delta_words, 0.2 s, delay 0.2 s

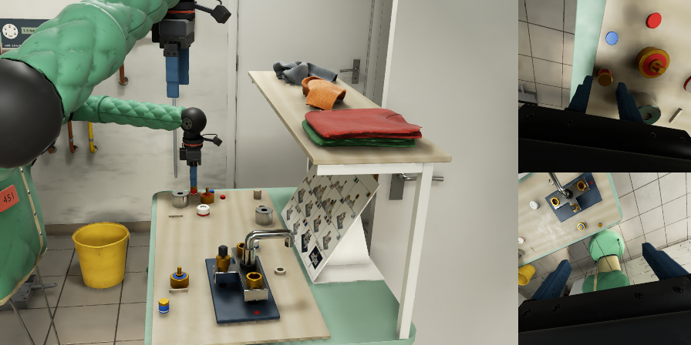R -145 217 1057, 0 100 0, -3 0 -100, 110. L -200 694 1790, 0 100 0, 15 0 -99, 38. Camera 1593, 1 35 94, 100 -3 0

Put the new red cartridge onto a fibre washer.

R right 0 tipaway 0 L right 1 down 20 near 1 tipaway 0
